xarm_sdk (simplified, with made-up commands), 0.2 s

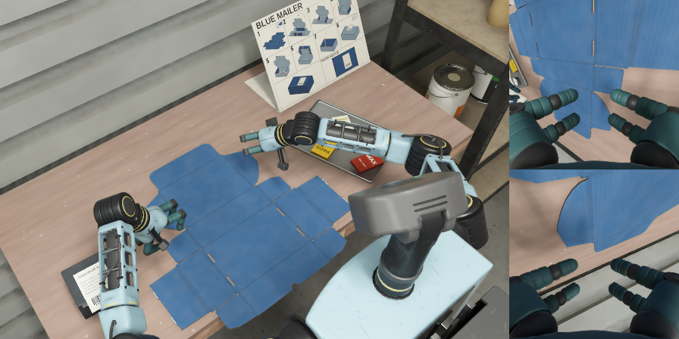R 659 -165 99, 67 29 -68, 2 91 41, 37, tips 19 -27 111, 19 27 111, -19 27 111, -19 -27 111. L 548 167 106, 0 -50 -87, 0 87 -50, 37, tips 19 26 112, 19 -26 111, -19 -26 111, -19 26 111. Base. Camera -116 428 1193, 50 -39 -78, -62 -79 0
right.set_servo_cartesian([659.4, -164.9, 99.0, 149.3, 37.3, 158.9])
right.set_gripper_position(283)
right.move_thumb(18.6, -26.5, 111.4)
right.move_index(18.6, 26.9, 111.2)
right.move_middle(-18.6, 26.9, 111.2)
right.move_ring(-18.6, -26.9, 111.2)
left.set_servo_cartesian([548.3, 166.7, 106.2, -149.9, 0.0, -179.7])
left.set_gripper_position(279)
left.move_thumb(18.6, 26.4, 111.6)
left.move_index(18.6, -26.4, 111.2)
left.move_middle(-18.6, -26.5, 111.2)
left.move_ring(-18.6, 26.4, 111.2)
base.move(0.0, 0.0, 0.0)

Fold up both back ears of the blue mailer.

right.set_servo_cartesian([616.8, -190.1, 86.0, 156.6, 18.4, 166.5])
right.set_gripper_position(282)
right.move_thumb(18.6, -26.5, 110.7)
right.move_index(18.6, 26.5, 110.9)
right.move_middle(-18.6, 26.5, 110.9)
right.move_ring(-18.6, -26.5, 110.9)
left.set_servo_cartesian([548.1, 166.8, 106.3, -149.9, 0.0, -179.7])
left.set_gripper_position(280)
left.move_thumb(18.6, 26.5, 111.7)
left.move_index(18.6, -26.7, 111.2)
left.move_middle(-18.6, -26.7, 111.2)
left.move_ring(-18.6, 26.7, 111.2)
base.move(-0.2, 0.2, 0.0)
